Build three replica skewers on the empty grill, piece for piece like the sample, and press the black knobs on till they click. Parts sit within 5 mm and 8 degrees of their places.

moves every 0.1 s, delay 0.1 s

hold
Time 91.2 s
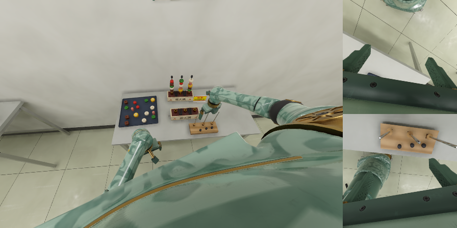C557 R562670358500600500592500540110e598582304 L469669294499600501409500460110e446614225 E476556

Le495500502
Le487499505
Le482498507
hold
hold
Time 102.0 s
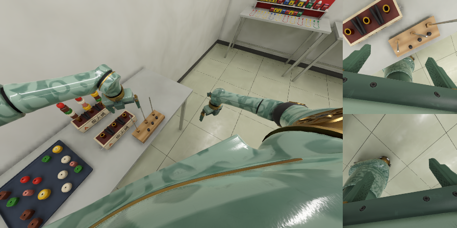C557 R564670355500600500592500540110e601582302 L445613333494598521597500525110e398544272 E476556

R500512500e500512501 Le498505501
R500510500e500510500 Le498505501
R500508500e500509500 Le499504501
R500507499e500507500
R500505499e500504500
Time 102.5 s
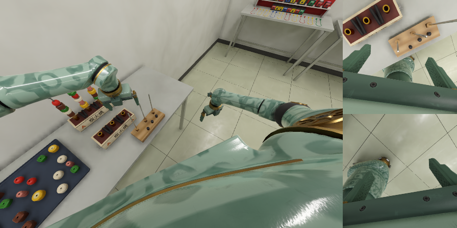C557 R564670354500600500592500540110e601582301 L446607332494598520597500525110e397541272 E476556

Re500502500
hold
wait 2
R500501500
R500503500e500503500 Le499501500
R500504500e501505500
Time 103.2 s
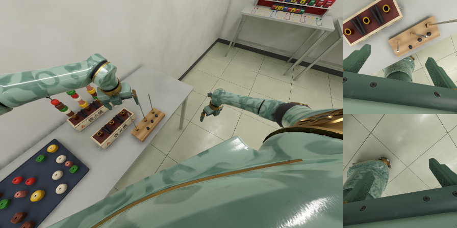C557 R564670354500600500592500540110e601582301 L446606332494598520597500525110e397540271 E476556

R500506499e501506500 L500499500
R500508500e501507500 Le498503500
R500510500e501510501 Le498504501
R500511500e501512501 Le498505501
R500513499e501513501 Le498505501
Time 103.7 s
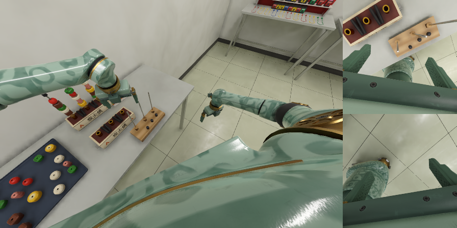C557 R564670353500600500592500540110e602582301 L446602331494598520597500525110e397537271 E476556

R500515499e501514501 Le498506501
R500516499e501516501 Le497507501
R500517500e501517501 L500499500500500499500e497507501
R500519500e501519502 L500499500e497508502
R500520500e501520502 Le498509502
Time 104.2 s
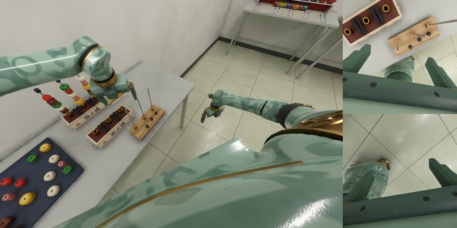C557 R565670352500600500592500540110e603581299 L447594330495598520597500525110e396533270 E476556

R500521500e501520502 Le498509502
R501522499e501520502 Le498509503
R501523499e501521502 Le498509503
R500522500e501520502 Le499508503
R500523500e500521503 L501499500e499508503
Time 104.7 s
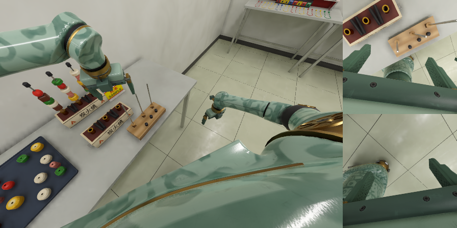C557 R567670349500600500592500540110e605581297 L448582327495598520597500525110e396526268 E476556

R500523499e500521503 Le499509503
R500523499e500521502 Le499509503
R500522499e500520503 Le499509503
R500520500e501519503 Le499509503
R500519500e501518503 Le499509503
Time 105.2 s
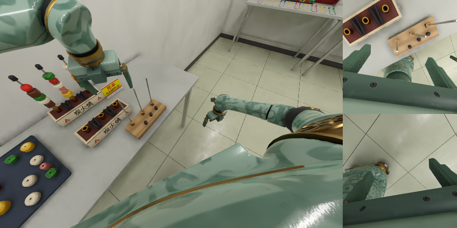C557 R568672345500600500592500540110e607581295 L450571324495598521597500525110e397520266 E476556

R500518500e502517503 Le499508503
R500519499e502518504 Le499509503
R500519500e502518504 Le499509503
R500519500e502518504 Le499509503
R500517500e503517504 Le499509503
